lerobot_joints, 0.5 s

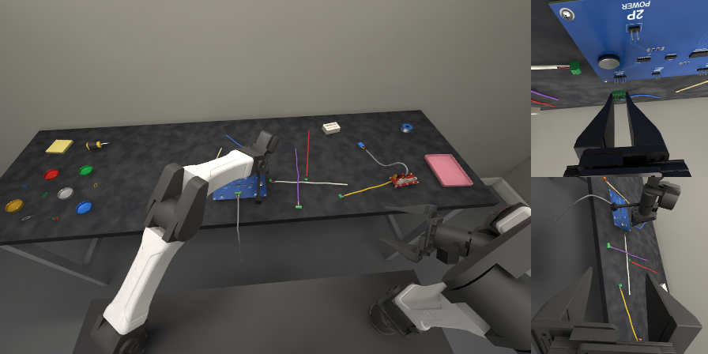R joints -62 -10 134 85 33 10, 235 -316 1015, 62 62 -48, 73 -23 65, 75. L joints 38 55 63 22 117 28, 572 -25 842, 73 0 -68, 0 100 0, 17. Head -5 52. Camera 29 -6 1499, 61 -5 -79, -9 -100 0
{"right_j1.pos": -62.1, "right_j2.pos": -10.3, "right_j3.pos": 133.6, "right_j4.pos": 85.1, "right_j5.pos": 32.9, "right_j6.pos": 9.6, "right_grip.pos": 100, "left_j1.pos": 37.9, "left_j2.pos": 55.4, "left_j3.pos": 62.6, "left_j4.pos": 21.9, "left_j5.pos": 116.6, "left_j6.pos": 27.9, "left_grip.pos": 23, "pan.pos": -4.9, "tilt.pos": 52.2}

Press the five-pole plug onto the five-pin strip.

{"right_j1.pos": -62.1, "right_j2.pos": -10.3, "right_j3.pos": 133.6, "right_j4.pos": 85.1, "right_j5.pos": 32.9, "right_j6.pos": 9.6, "right_grip.pos": 100, "left_j1.pos": 37.9, "left_j2.pos": 55.4, "left_j3.pos": 62.6, "left_j4.pos": 23.1, "left_j5.pos": 116.6, "left_j6.pos": 27.9, "left_grip.pos": 10, "pan.pos": -4.9, "tilt.pos": 52.2}
